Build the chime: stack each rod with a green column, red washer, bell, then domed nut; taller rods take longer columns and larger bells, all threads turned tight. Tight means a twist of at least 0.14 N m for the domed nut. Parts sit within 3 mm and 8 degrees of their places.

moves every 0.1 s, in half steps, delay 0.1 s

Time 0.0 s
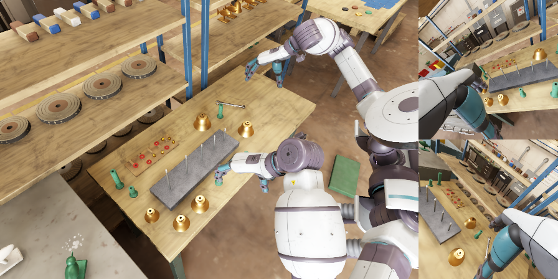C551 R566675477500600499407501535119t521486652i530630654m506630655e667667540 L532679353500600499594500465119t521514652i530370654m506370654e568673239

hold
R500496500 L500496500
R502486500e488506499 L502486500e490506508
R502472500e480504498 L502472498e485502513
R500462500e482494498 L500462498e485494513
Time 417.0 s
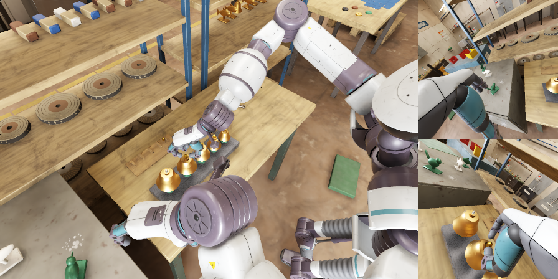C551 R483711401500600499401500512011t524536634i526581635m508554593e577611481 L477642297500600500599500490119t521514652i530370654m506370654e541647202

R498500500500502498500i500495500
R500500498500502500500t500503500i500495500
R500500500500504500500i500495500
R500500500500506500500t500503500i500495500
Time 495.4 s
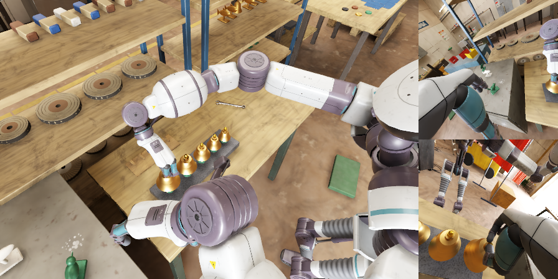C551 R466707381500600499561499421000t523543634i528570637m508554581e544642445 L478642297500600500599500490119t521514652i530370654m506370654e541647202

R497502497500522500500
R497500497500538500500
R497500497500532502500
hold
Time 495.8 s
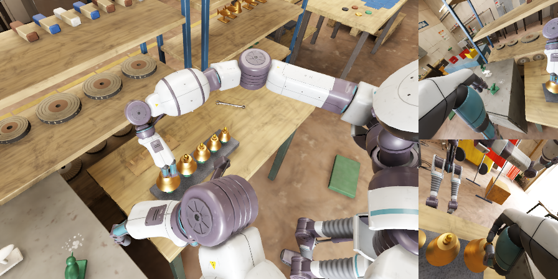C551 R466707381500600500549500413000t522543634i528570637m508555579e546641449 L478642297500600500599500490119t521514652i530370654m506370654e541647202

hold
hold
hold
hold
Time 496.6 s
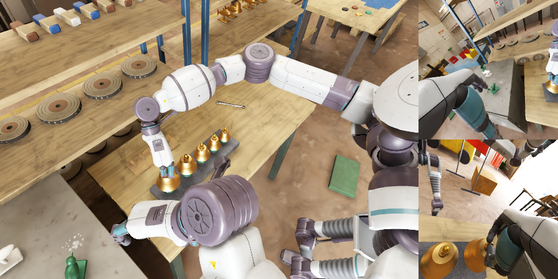C551 R466707381500600500528500404000t520543634i528569637m508555579e550640456 L478642297500600500599500490119t521514652i530370654m506370654e541647202

hold
R493500496
hold
Rt510522487i504480486
hold
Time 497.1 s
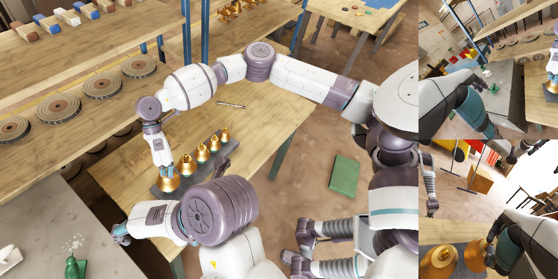C551 R466707381500600499525499403000t520543634i528569637m508556578e551640458 L478642297500600500599500490119t521514652i530370654m506370654e541647202

hold
R496502499500500500500
hold
hold
hold
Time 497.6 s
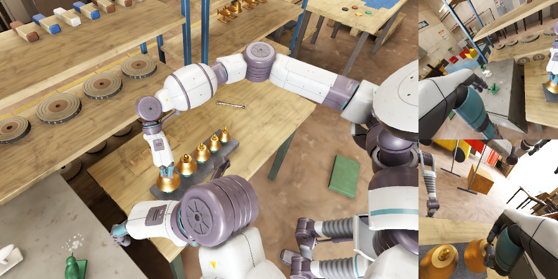C551 R466707381500600499526499403000t521542634i527569636m508556578e551640458 L478642297500600500599500490119t521514652i530370654m506370654e541647202

R498500500500500500500
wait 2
Rt510523487i504481487
R500500500
hold
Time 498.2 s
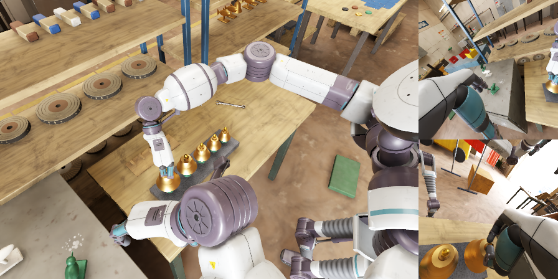C551 R466707381500600499526499403000t522542634i528569636m508556578e551640458 L478642297500600500599500490119t521514652i530370654m506370654e541647202

hold
Rt498514492i503483490
Ri503484490
Rt499513492
R492502500t499509494i503490493m500499502
R486500499t497497499i500503498m500499506
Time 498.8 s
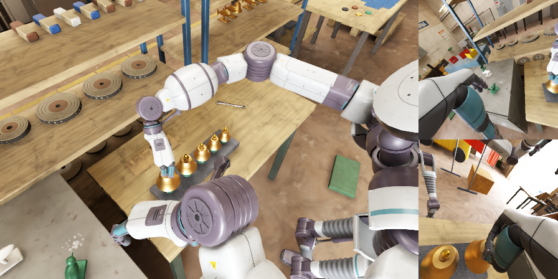C551 R467707381500600499526499403000t528550631i528564634m508556578e552640459 L478642297500600500599500490119t521514652i530370654m506370654e541647202

R484500498t496485502i498516502m500500508
R484500498500498500500t497483503i498519503m500499511
R485498495500486500500t498486503i498520504
R488500491500474500500t499495501i498514503m500500506
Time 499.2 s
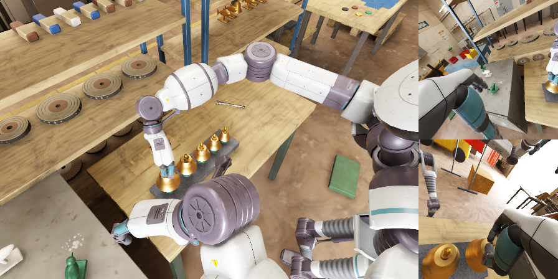C551 R466707382499600499526499404005t525539632i527573633m508555587e551640458 L478642297500600500599500490119t521514652i530370654m506370654e540647203

R497504495502466498500i500502500
R502500500502464498500t500501500i500497499
R504498501500464500500t500501500i500496499
R502500500500466500500i500497500
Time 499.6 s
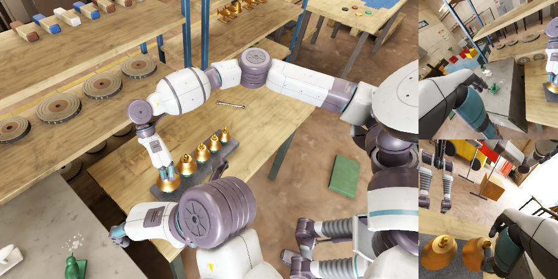C551 R464707381500600499547499412015t524534633i526585636m508555593e546642450 L477642296500600500599500490119t521514652i530370654m506370654e541647202

R500500498502474500500t500501500i500498500
hold
Rt500501500i500499500
hold
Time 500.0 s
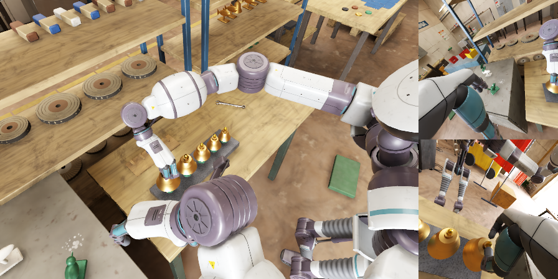C551 R465707381499600499562500422013t524535633i526582635m508555593e544642445 L477642297500600500599500490119t521514652i530370654m506370654e540647202

Ri500499500
hold
Rt500501500i500497500
R498502500500502500500t500504500i500495500
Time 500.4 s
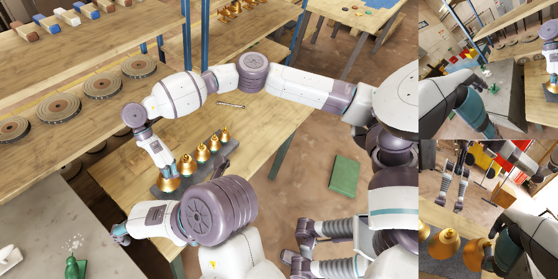C551 R465707381500600499562500422011t524536633i526581635m508555593e544642444 L478642297500600500599500490119t521514652i530370654m506370654e541647202

R500502500500504500500i500495500
Ri501495500
Rt500502500i501495500
Rt500502500i501495500
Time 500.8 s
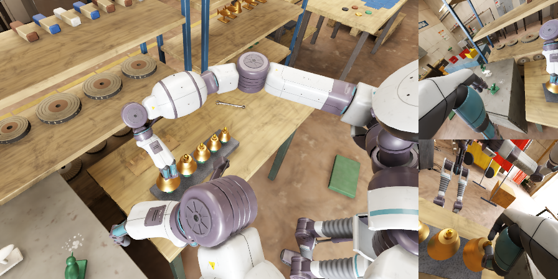C551 R465707381500600500561500421005t524539633i526575636m508555593e544642445 L477642297500600500599500490119t521514652i530370654m506370654e541647202

Rt500503500i500495500
Rt500504500i500498500
Rt500500499i500498499
Rt501508496i502491495m500500498
Rt502515492i503484490m500499496
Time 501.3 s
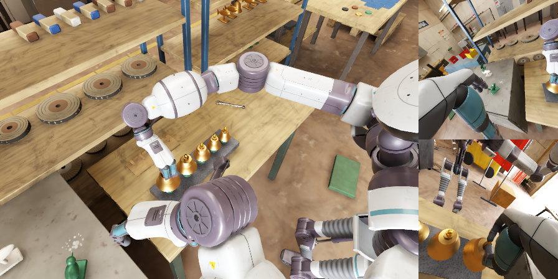C551 R465707381500600500561500421001t524541633i527571636m509555593e544642445 L478642297500600500599500490119t521514652i530370654m506370654e541647202

Rt503519490i504480487
Rt502517492i503482489m500500496
Rt502516493i503483490m500500496
Rt502518491i503481488m500500496
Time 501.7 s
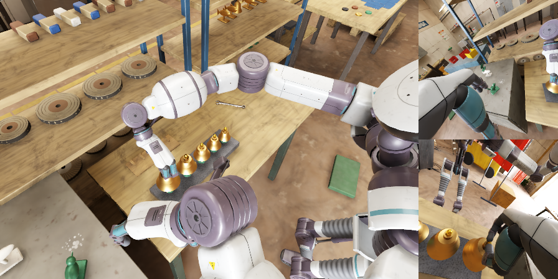C551 R465707381500600499561500421000t525543633i529571636m509554588e544642445 L477642297500600500599500490119t521514652i530370654m506370654e541647202

Rt502519490i501480487m500500496
Rt503520490m500500496
Ri504479486m500500496
Rm500500496
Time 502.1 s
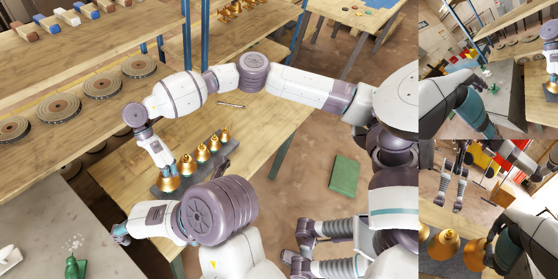C551 R465707381500600499561500421000t523543633i528571636m509554583e544642445 L478642297500600500599500490119t521514652i530370654m506370654e541647202

Rm500501497
hold
R496500499500508500500
R496500499500528500500
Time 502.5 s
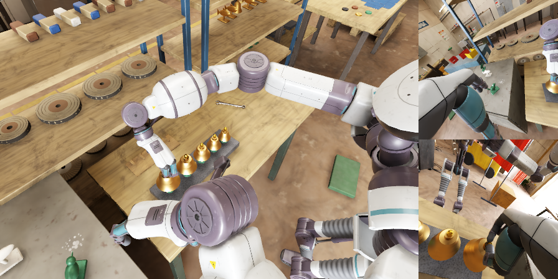C551 R465707381500600500561500421000t523543633i527571636m509555579e544642445 L478642297500600500599500490119t521514652i530370654m506370654e541647202

R496500499500540500500
R496500499498528500500
hold
hold
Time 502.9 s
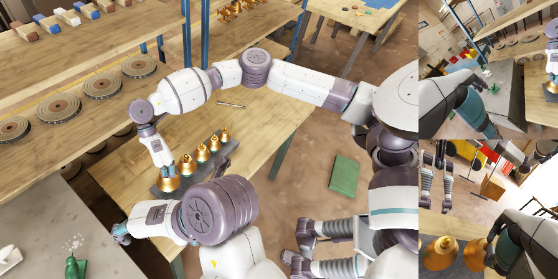C551 R465707381500600499544499410000t521543633i527571637m509555579e547642451 L478642297500600500599500490119t521514652i530370654m506370654e541647202

hold
hold
R495500497500514500500
R495500497500524500500
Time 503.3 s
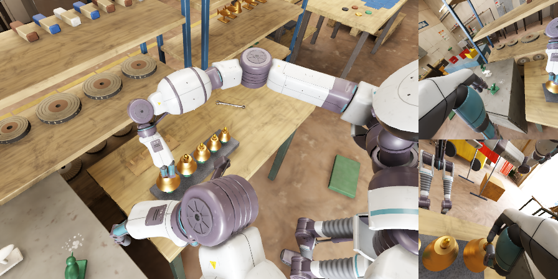C551 R465707381500600499544499410000t521543633i527571637m509555579e547642451 L478642297500600500599500490119t521514652i530370654m506370654e541647202

R495500497500520502500
hold
hold
Rt508520490m500501499
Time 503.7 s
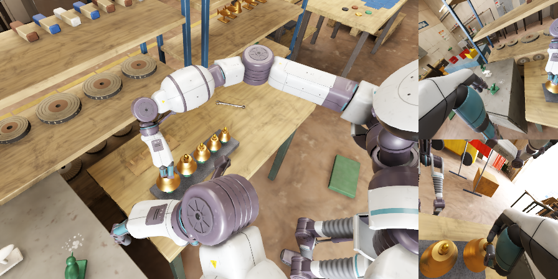C551 R465707381500600499534500406000t521543633i527571637m509555579e549641455 L478642297500600500599500490119t521514652i530370654m506370654e541647202

hold
hold
R498502500500500500500
hold
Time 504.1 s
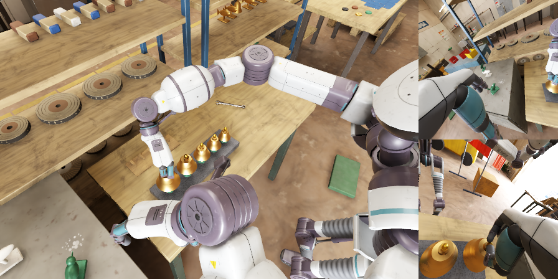C551 R465707381500600499534500406000t521543633i527571637m509556578e549641455 L478642297500600500599500490119t521514652i530370654m506370654e541647202

hold
hold
R500500500500500500500
hold
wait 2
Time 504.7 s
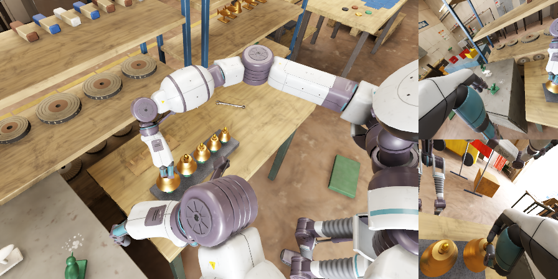C551 R465707381500600499535500406000t521543633i527571637m509556578e549641455 L477642297500600500599500490119t521514652i530370654m506370654e541647202

R496500499500502500500t506514493i503485490
R495500497500504500500t502504498i501495497
Rt500499500i499500500
R496498499i499501500
R496490499t499499500i499502500
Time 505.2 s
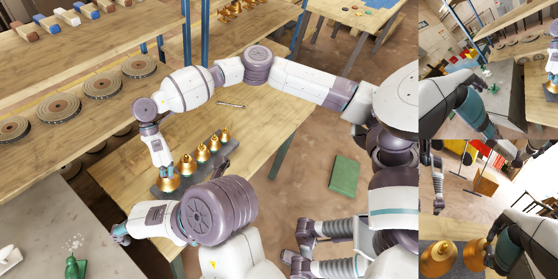C551 R465707381500600499534500406001t522542633i528571637m509556578e549641454 L478642297500600500599500490119t521514652i530370654m506370654e541647202

R498476500t499498500
R504450501500498500500t500496500i500504500m500500502
R510432500500494500500t501493500i499508499m500499507
R521426497500484500500t503491502i499510499m500498509
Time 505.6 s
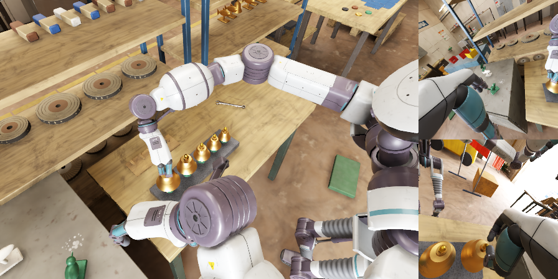C551 R465702381500600499534499406004t521540633i527573637m509556579e549639455 L477642297500600500599500490119t521514652i530370654m506370654e541647202

R534434493500472500500t502490502i498510499m500498509
R541446491500464500500t502489502i499510500m500500507
R545462492500462498500t501492499i499508499m500500505
R549474491500460498500
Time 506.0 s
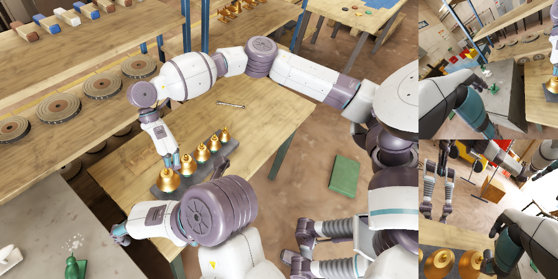C551 R471687380499600499550500413021t523529635i525586635m509554590e550632454 L478642297500600500599500490119t521514652i530370654m506370654e541647202

R549478491500460498500t500500499
R547480490502460498500i500501500m500500501
R547484490502462498500
R541488491500466498500
